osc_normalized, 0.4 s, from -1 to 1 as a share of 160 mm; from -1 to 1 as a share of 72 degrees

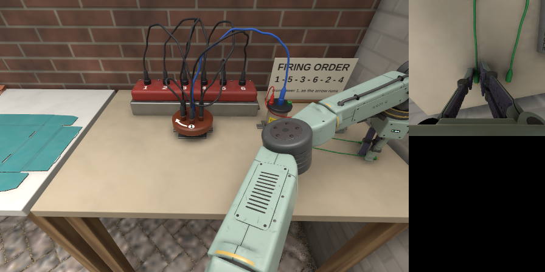R 705 -477 869, -1 -6 -100, 97 -25 0, 13. Base. Camera 241 5 1308, 76 4 -64, 6 -100 0

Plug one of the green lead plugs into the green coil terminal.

[0.000, 0.000, 0.000, 0.000, 0.000, 0.000, 1.00, 0.000, 0.000, 0.000]
